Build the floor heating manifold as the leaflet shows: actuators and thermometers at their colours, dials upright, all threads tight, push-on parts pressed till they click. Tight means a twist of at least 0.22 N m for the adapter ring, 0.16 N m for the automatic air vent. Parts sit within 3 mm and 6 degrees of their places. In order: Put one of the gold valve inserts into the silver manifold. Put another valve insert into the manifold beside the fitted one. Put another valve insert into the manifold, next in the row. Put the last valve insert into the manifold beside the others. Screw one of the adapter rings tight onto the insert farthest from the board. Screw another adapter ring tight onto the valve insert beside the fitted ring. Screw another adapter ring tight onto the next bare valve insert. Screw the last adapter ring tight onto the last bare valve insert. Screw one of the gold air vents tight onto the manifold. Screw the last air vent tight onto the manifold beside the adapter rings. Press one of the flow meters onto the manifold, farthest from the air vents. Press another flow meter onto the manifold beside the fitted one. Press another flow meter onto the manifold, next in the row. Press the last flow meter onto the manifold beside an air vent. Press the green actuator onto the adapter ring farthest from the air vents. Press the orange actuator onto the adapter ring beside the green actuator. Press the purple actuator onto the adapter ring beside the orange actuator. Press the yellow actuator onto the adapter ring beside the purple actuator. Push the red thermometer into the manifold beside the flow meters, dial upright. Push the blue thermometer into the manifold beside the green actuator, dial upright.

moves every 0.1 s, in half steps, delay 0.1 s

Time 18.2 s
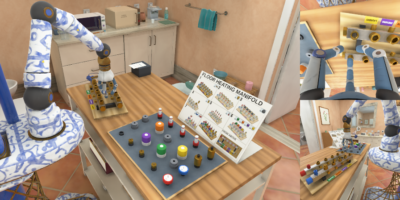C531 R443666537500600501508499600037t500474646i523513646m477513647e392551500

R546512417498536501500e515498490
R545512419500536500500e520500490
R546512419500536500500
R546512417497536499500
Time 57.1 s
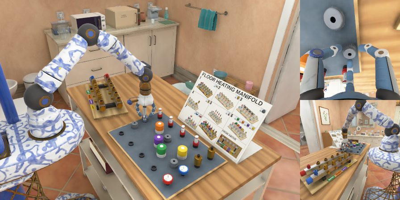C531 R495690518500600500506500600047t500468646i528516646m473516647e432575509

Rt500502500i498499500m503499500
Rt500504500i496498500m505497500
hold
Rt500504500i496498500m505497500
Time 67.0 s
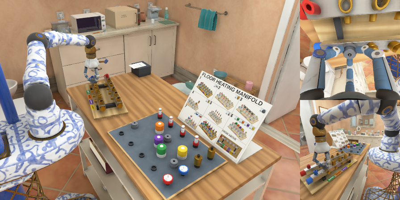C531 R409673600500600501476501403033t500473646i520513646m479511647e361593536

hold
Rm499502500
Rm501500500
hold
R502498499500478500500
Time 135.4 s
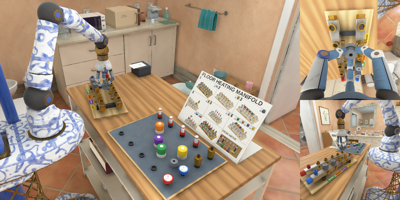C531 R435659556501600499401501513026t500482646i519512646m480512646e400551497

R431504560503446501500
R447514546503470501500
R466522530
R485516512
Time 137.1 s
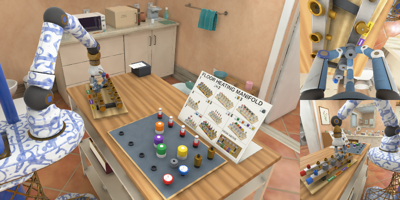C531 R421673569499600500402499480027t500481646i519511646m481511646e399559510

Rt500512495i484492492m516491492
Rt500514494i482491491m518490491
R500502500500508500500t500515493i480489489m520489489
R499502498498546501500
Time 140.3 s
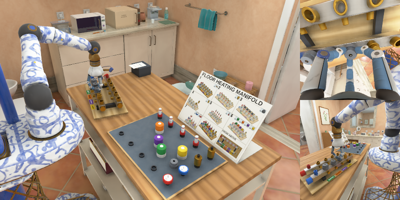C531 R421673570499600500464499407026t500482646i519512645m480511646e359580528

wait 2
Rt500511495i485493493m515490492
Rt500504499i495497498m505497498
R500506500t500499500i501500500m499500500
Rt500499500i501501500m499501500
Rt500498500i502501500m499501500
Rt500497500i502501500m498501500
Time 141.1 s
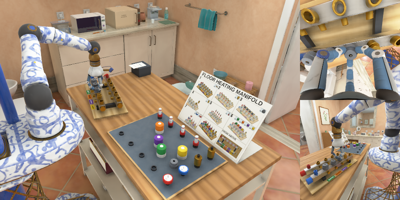C531 R421673570500600500463500407029t500480646i520512645m478512646e358581528

Rt500492500i506503501m495503500
Rt500489500i507504501m494504500
Rt500490500i508504501
Rt500497501i503501501m499501501
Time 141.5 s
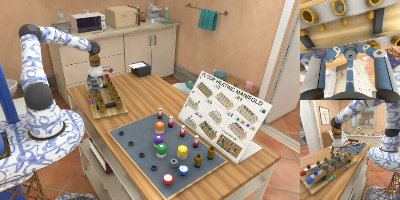C531 R421674570499600500463500407041t500473646i524515646m474515646e358581528

Ri499499501m502499501
Rt500502500
R500498500500492500500
R497498499500454500500
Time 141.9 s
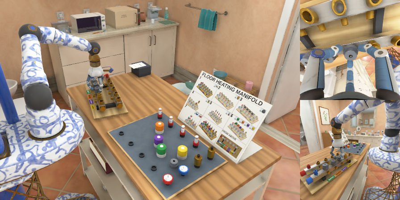C531 R421674570499600500463500407045t500470647i527516647m474515647e358581528

R496496500503412501500
R496494500503392501500
R497494499502390499500e522470485
R497496499502388499500
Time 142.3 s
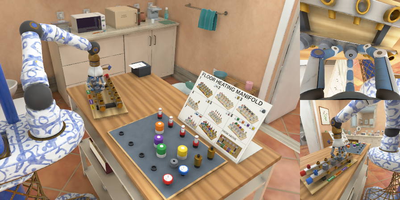C531 R420673570499600500515500401043t500470646i526515647m475515647e362575526

R497498499503388501500
R499498496503388501500e530474482
R499498498504390500500
R499498498504388499500
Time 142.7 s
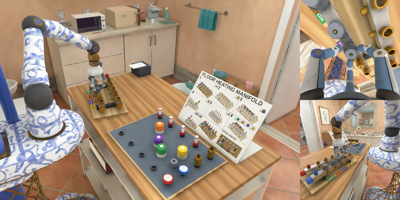C531 R420673569499600499583500444043t500470646i526515647m475515647e368569522

R501498497502388499500
R501500497502390499500e530482489
R502498499502390499500
R502498499502388499500
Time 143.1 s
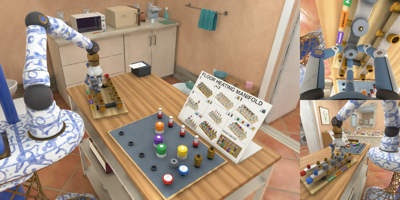C531 R420673569500600500597500523043t500470646i526515647m475515647e375565519

R501498497500390500500
R500498500502390499500
R500500500502388499500e528490489
R502498499502388499500
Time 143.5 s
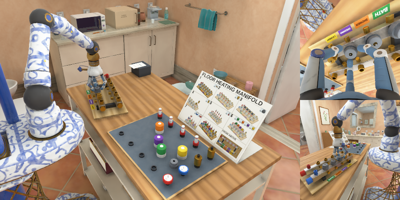C531 R420673569500600500549500587043t500470646i526515647m475515647e382561516

R500500500500390500500
R500500500500390500500
R501502502502388499500t500502501i497498500m503498500e525496493
R501502502502388499500t500504501i495497500m505497500
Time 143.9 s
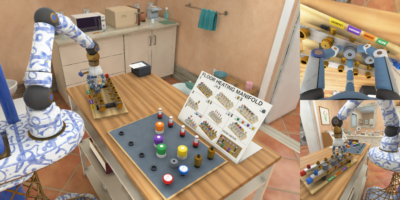C531 R420673569500600500469500595043t500470646i526515647m475515647e388559513

R500502500500396500500t500505500
R500500500500436500500t500506500i495497500m505497500
R500500500500476500500t500506500i495497500m505497500
Rt500506500i495497500m505497500
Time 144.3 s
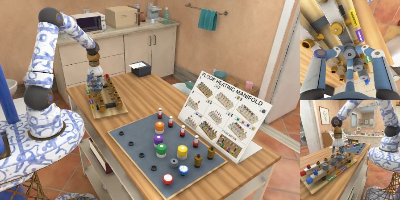C531 R421673569500600500416500554032t500475647i521512647m479512647e393559512

Rt500500499i497498499m501500499
Rt500508497i492495496m509495496
R499502498500508500500t500514494i484491491m517490491
R500502500500546500500m516491492
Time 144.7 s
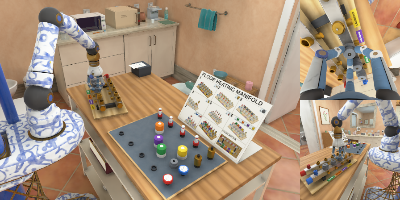C531 R421673569500600500415500553028t500477647i518510647m481511647e393559512

R500502500500588500500
R499502498498608501500t500514494i484491491m517489491e468506512
R499502498498612501500t500516493i482490490m519488490
R499502498498612501500t500517492i480488488m521487488
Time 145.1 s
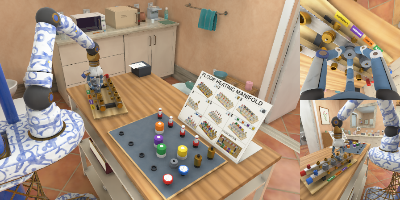C531 R421673569500600500462500592026t500478647i518510647m482511647e389560513

R499502498498614501500
R499504498499612503500e467512514
R499504498499612503500m520486488
R497504499498612501500
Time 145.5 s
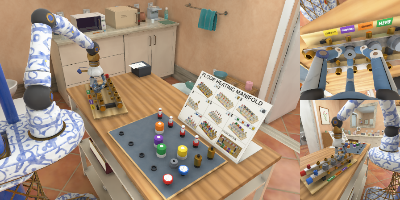C531 R421673569500600501542499591026t500479647i518511647m482511646e383561516

R499504498498612501500
R499504498498612501500
R499504498499612503500e466522517
R497506499499612503500
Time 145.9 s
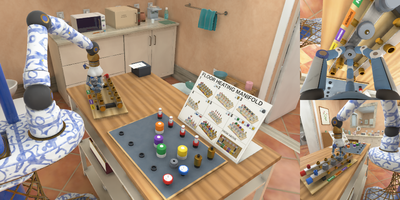C531 R421673569501600500595499530026t500479647i518511646m482511646e376564518

R497506499499612503500
R499506498498612501500
R499506498498612501500e464528518
R497506499499612503500
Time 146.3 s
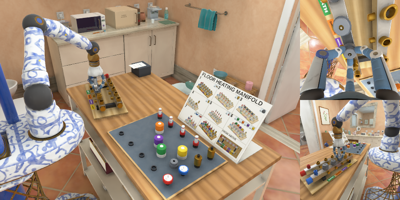C531 R421673569501600500587499450026t500479647i518510646m482511646e369568521

R497506499499612503500
R499506498499612503500e468534518
R499508498498612501500
R497508499498612501500
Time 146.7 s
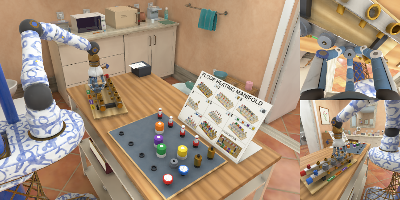C531 R421673569500600500522500402026t500478647i518510646m482511646e362574525

R499508498499612503500
R500508500499612503500e476536515
R500508500498604501500e476538515
R500508500498566501500
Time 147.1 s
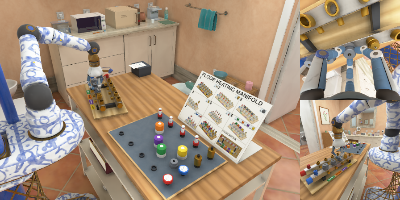C531 R421673569500600500444500417026t500478647i517510646m481510646e357581528

R500508500500526500500
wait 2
Rt500513494i485491493m516490492
R500506500t500505498i495497498m506497498
Rt500499500i501500500m499500500
Rt500499500i501501500m499501500
Rt500498500i502501500m498501500
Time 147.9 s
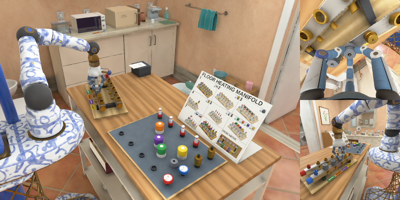C531 R420673569500600501428501430029t500477647i518511646m480511647e355584529

Rt500498500i502501500m498501500
Rt500494500i505503500m495503500
Rt500493500i507504501m494504500
Rt500493500i507504501
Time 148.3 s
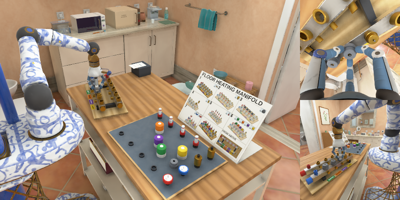C531 R420674569500600501428501430036t500473647i522513646m477513646e355584529

Rt500498500i503502501m498501500
Rt500501500i501500500
hold
R502498499500492500500
R502496499500454500500
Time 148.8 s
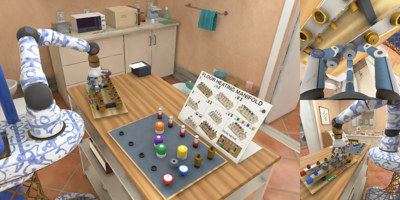C531 R420674569500600501429500430044t500470647i526515647m474515646e355584529

R500496500500412500500
R499496498502392499500e521470488
R500496500502390499500
R500496500502390499500
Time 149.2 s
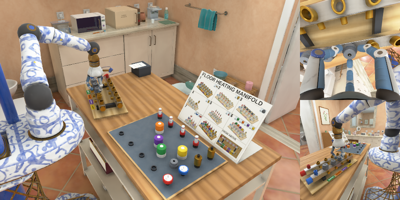C531 R421673569500600500474500403044t500470647i526515646m474514646e358579527

R498498501502388499500
R498498501502388499500e527472486
R500498500502390499500
R500498500502390499500
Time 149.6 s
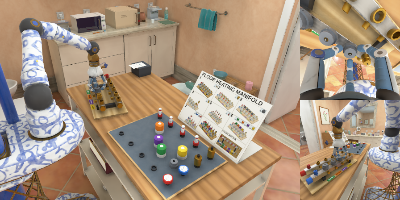C531 R420673569500600500553500415044t500470647i526515646m474514646e364572524

R499498498502388499500
R500498500500388500500e531480486
R500498500500390500500
R500500500502390499500
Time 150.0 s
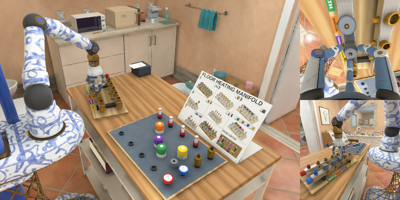C531 R420673569500600500598500482044t500470647i526515646m474514646e371567520

R500498500502390499500
R500498500500388500500e530484489
R500498500500388500500
R500500500503390501500
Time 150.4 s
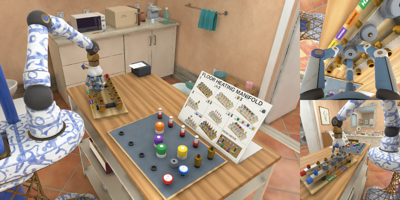C531 R421673569501600500580500560044t500470647i526515646m474514646e378563517

R500498500503390501500e528490489
R500498500502390499500
R500500500499390498500
R501502497500390500500
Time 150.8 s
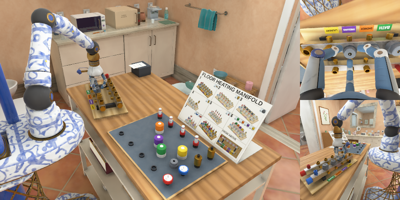C531 R420673569500600501511499599044t500470647i526515646m474514646e384561515

R500502500502388499500t500503500i498499500m502499500
R500502500502388499500t500505500i496498500m504498500
R500502500500398500500t500505500i496498500m504498500e521498494
R500500500500436500500t500505500i496498500m504498500
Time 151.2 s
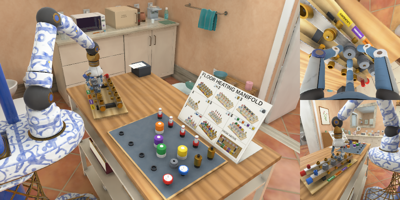C531 R420673569500600500434500575040t500473647i525514646m475514646e391559513

R500500500500476500500t500505500i496498500m504498500
Rt500503500i496498500m504498500
Rt500500499i496498500m504498500
Ri496498500m500500499
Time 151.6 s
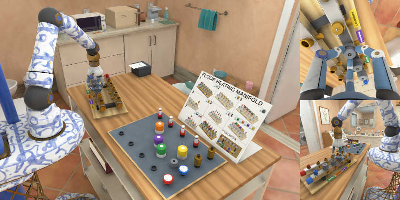C531 R421674569500600500415500553031t500477647i520512647m479512647e393559512

R500500500500508500500t500506498i496497498m505497498
R500502500500546500500t500513496i489493494m513493494
R500502500500588500500t500517494i483491491m518489491
R499502498498608501500t500513494i485493492m515490492
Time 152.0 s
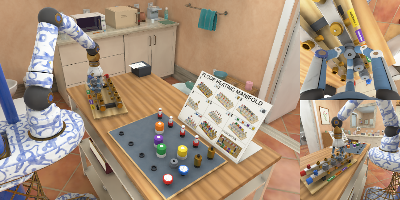C531 R421674569500600500424500565028t500478646i519510646m481512646e392559513

R497502499498610501500t500514494i483492491m515488491e468508512
R498502501498612501500t500515493i481491490m517487490
R499502498498612501500t500516493i480490489m518486489
R499502498498612501500e469510514
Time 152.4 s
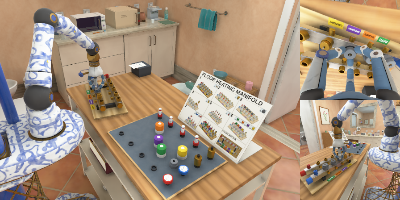C531 R421674569500600500494500600027t500479646i518510646m482512646e386561515

R499502498498612501500
R499504498498610501500
R499504498500610500500e467516514
R499504498498612501500
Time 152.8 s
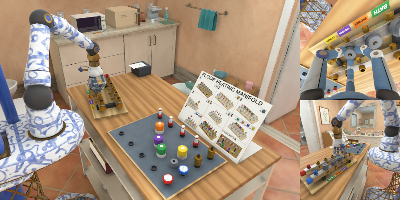C531 R421674569500600500569500572026t500479646i519510646m482512646e379563518

R499504498499612503500i479491489m517485490
R499504498499612503500e465522515
R499504498498612501500
R499506498498612501500
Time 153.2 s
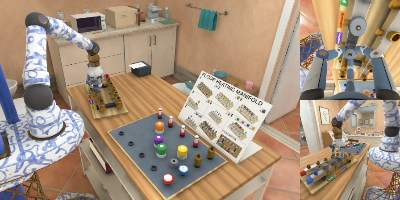C531 R421673569500600501600500498026t500479646i519510646m482512646e372567520

R499506498498612501500
R499506498498612501500e466530517
R499506498498612501500
R499506498499612503500
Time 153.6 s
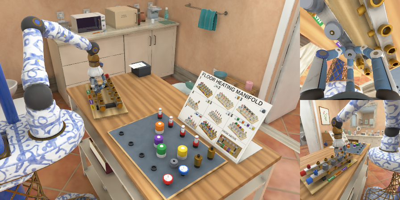C531 R421673569501600500566500425026t500479646i519510646m482512646e365572523

R499506498499612503500i479492489m517485490e470534518
R499506498498610501500
R499506498498612501500
R499508498499612503500e476536515
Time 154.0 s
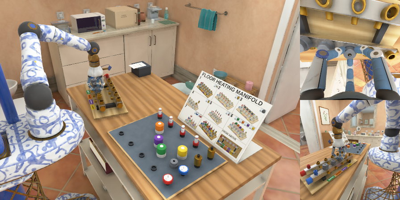C531 R421673569501600500490500400026t500479646i518510646m481511646e359578527

R499508498498604501500e478536515
R499506498498566501500e486524509
hold
R499506498500504500500
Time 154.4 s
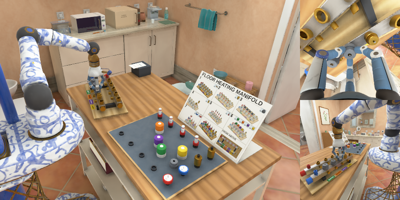C531 R421673569500600500429500430026t500479646i518510646m481511646e355584529

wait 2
Rt500512495i485494493m514489493
Rt500504498i495498498m505496498
Rt500499500i501500500m499500500
Rt500499500i501501500m499501500
Rt500499500i502501500m498501500
Rt500498500i502502500m498501500
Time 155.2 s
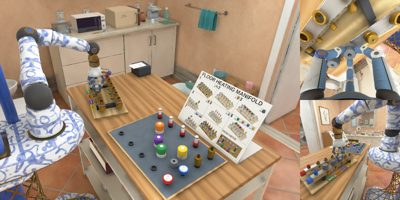C531 R421673569500600501427501432030t500477647i519511646m479512646e354584529

Rt500494500i505503500m495503500
Rt500492500i506504501m494504500
Rt500493500i504503501m496502500
Rt500497500i502501501m499501500
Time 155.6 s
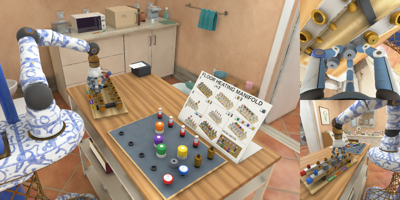C531 R420674569500600501427501431042t500471646i524514646m474514646e354585529

Rt500501500
hold
R500498500500492500500
R500496500500456500500
R500496500500416500500
